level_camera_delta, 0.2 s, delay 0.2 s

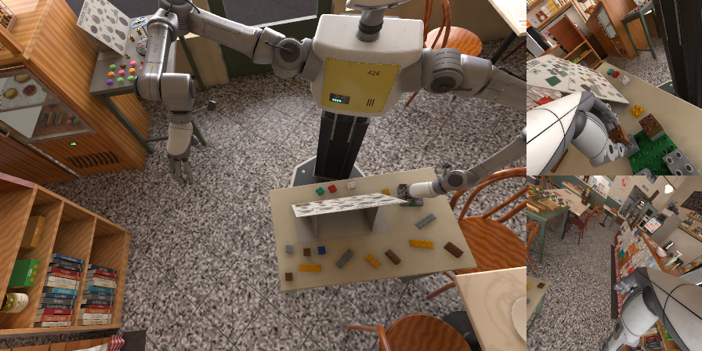R -292 712 423, 0 100 0, -26 0 -96, 104, tips 9 -10 133, 25 112 135, 6 113 135, -11 113 131. L 522 1195 472, 0 100 0, 100 0 -3, 26, tips 15 -30 134, 26 -71 135, 6 -71 135, -11 -46 60. Base. Camera 1268, -10 88 46, 99 11 0

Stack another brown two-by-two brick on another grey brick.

R500500500m500500500 L501513501499501501485t502468488i498517495m499517493r500501501 B500500500
